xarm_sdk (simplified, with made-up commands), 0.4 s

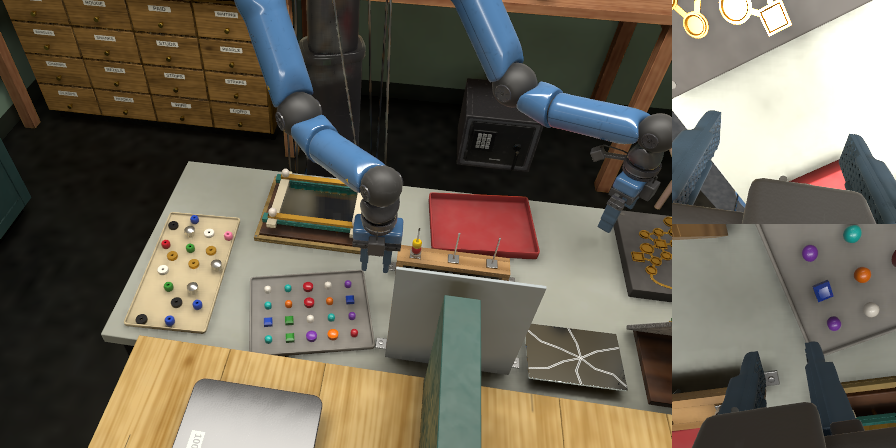R 583 -25 117, -1 1 -100, -30 -96 0, 33. L 548 529 136, 0 0 -100, 57 -82 0, 94. Base. Camera 1338 -244 1078, -67 12 -73, 17 99 0
right.set_servo_cartesian([582.8, -25.5, 117.3, -179.8, 0.5, -17.2])
right.set_gripper_position(302)
left.set_servo_cartesian([548.0, 529.4, 136.3, 179.7, 0.0, 35.1])
left.set_gripper_position(850)
base.move(0.0, 0.0, 0.0)

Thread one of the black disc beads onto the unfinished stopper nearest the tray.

right.set_servo_cartesian([587.5, -127.9, 119.1, -180.0, 0.3, -17.2])
left.set_servo_cartesian([547.7, 529.4, 136.6, 179.7, -0.1, 35.1])
